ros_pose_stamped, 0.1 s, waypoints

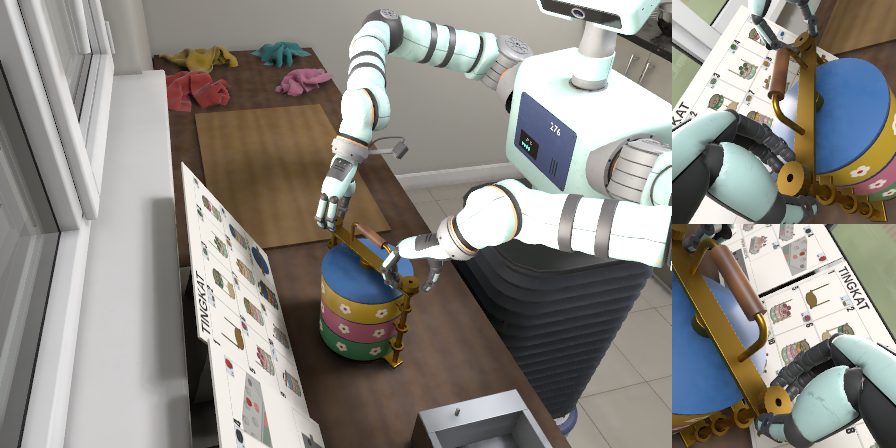R 551 70 212, 0 0 -100, 74 67 0, 21, tips 12 22 104, 17 56 105, 3 55 105. L 476 245 211, 0 0 -100, -85 53 0, 35, tips 13 -15 105, 18 -63 106, 3 -63 105. Base. Camera 777 778 796, -24 -75 -62, -96 26 5
right_pose: {position: {x: 0.5514, y: 0.0695, z: 0.2115}, orientation: {x: -0.407, y: -0.913, z: 0.001, w: 0.001}}
right_gripper: {position: 0.0205}
right_thumb: {thumb_x: 0.0120, thumb_y: 0.0224, thumb_z: 0.1042}
right_index: {index_x: 0.0173, index_y: 0.0558, index_z: 0.1053}
right_middle: {middle_x: 0.0030, middle_y: 0.0552, middle_z: 0.1049}
left_pose: {position: {x: 0.4763, y: 0.2449, z: 0.2115}, orientation: {x: -0.487, y: 0.873, z: -0.002, w: 0.000}}
left_gripper: {position: 0.0351}
left_thumb: {thumb_x: 0.0135, thumb_y: -0.0151, thumb_z: 0.1047}
left_index: {index_x: 0.0180, index_y: -0.0630, index_z: 0.1057}
left_middle: {middle_x: 0.0029, middle_y: -0.0627, middle_z: 0.1053}
base: {forward: 0.0000, left: 0.0000, turn_left: 0.000}

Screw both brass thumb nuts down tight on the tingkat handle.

right_pose: {position: {x: 0.5512, y: 0.0703, z: 0.2112}, orientation: {x: -0.411, y: -0.912, z: 0.002, w: 0.001}}
right_gripper: {position: 0.0071}
right_thumb: {thumb_x: 0.0125, thumb_y: 0.0248, thumb_z: 0.1037}
right_index: {index_x: 0.0174, index_y: 0.0544, index_z: 0.1049}
right_middle: {middle_x: 0.0031, middle_y: 0.0548, middle_z: 0.1049}
left_pose: {position: {x: 0.4766, y: 0.2456, z: 0.2113}, orientation: {x: -0.487, y: 0.873, z: -0.002, w: 0.001}}
left_gripper: {position: 0.0474}
left_thumb: {thumb_x: 0.0124, thumb_y: -0.0091, thumb_z: 0.1047}
left_index: {index_x: 0.0177, index_y: -0.0700, index_z: 0.1057}
left_middle: {middle_x: 0.0039, middle_y: -0.0697, middle_z: 0.1053}
base: {forward: 0.0001, left: -0.0001, turn_left: 0.000}
